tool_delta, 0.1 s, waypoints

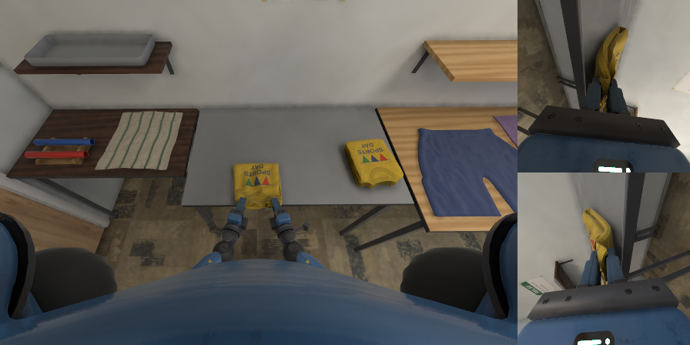R 67 785 307, -23 31 92, 7 95 -30, 16. L -67 785 308, 23 31 92, 7 -95 30, 17. Base. Head 0 60. Camera 821, 0 87 50, 100 0 0

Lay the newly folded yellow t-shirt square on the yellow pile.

R500504499499500500493 L500498501501499501493 B501500500 E501500
